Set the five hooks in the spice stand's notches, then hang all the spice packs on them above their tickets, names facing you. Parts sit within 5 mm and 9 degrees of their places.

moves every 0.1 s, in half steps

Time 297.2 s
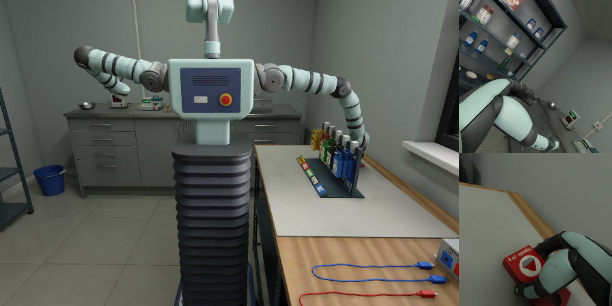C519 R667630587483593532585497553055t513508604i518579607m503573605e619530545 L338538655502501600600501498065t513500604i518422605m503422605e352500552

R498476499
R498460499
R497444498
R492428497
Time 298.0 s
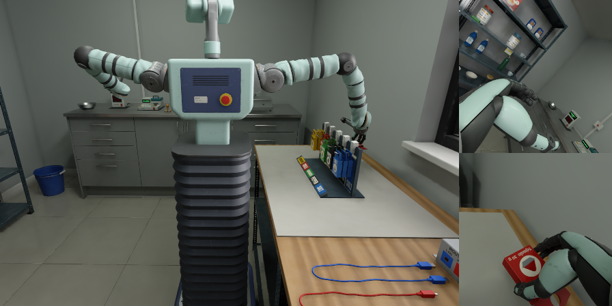C519 R665604586484593532585496553055t513508604i518579607m503573605e618504540 L338538655502501600600501498065t513500604i518422605m503422605e352500552

R486402495
R485402496
R485402496
R485404493
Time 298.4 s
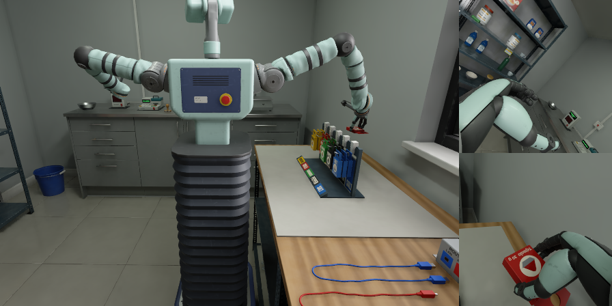C519 R662583586484593532585497553055t513508604i518579607m503573605e612486537 L338538655502501600600501498065t513500604i518422605m503422605e352500552

R483406492
R474418491
R466432489
R465454486
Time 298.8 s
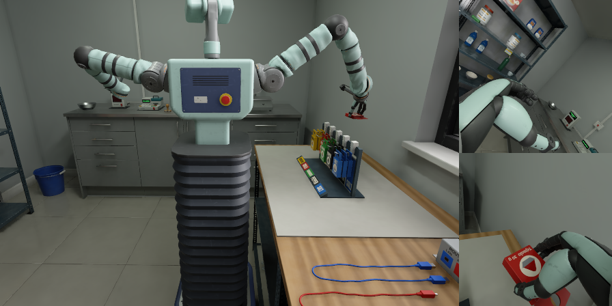C519 R657565584484593532585496553055t513508604i518579607m503573605e602471535 L337538655502501600600501498065t513500604i518422605m503422605e352500552

R471472488
R485488493
R497496498
hold
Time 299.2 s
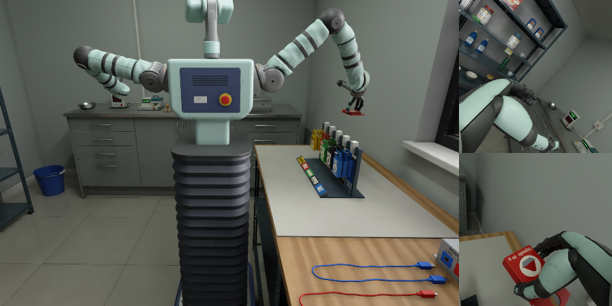C519 R653562582483593532585497553055t513508604i518579607m503573605e599468534 L337538655502501600600501498065t513500604i518422605m503422605e352500552

hold
hold
hold
B500504500
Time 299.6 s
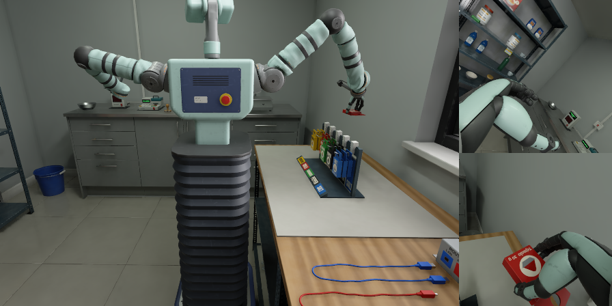C519 R653562582483593532585497553055t513508604i518579607m503573605e599468534 L337538655502501600600501498065t513500604i518422605m503422605e352500552

B500514500
B500529500
B500542500
B500552499
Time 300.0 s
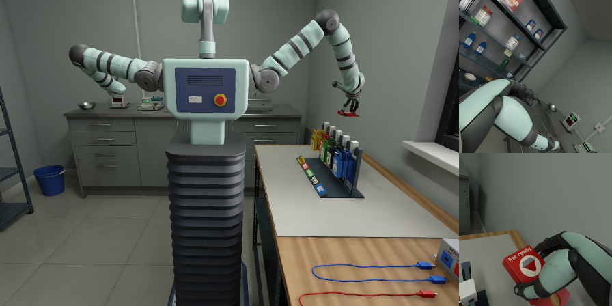C519 R644563582482593532585498553055t513508604i518579607m503573605e587467534 L329537655502501600600502498065t513500604i518422605m503422605e340500552

B500557499
B501558500
B501553500
B500544500
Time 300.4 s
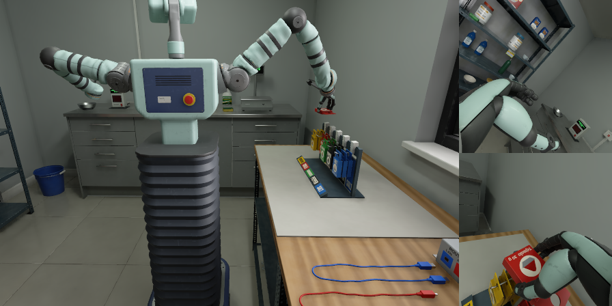C519 R618561583484593533585496553055t513508604i518579607m503573605e563468535 L302539656502501600600500498065t513500604i518422605m503422605e316500553

B500532500
B500517500
hold
hold
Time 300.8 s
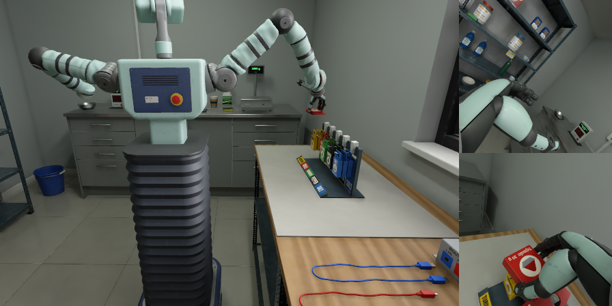C519 R607561583484593532585497553055t513508604i518579607m503573605e554468535 L292539656502501600600500498065t513500604i518422605m503422605e307500553

hold
hold
hold
hold
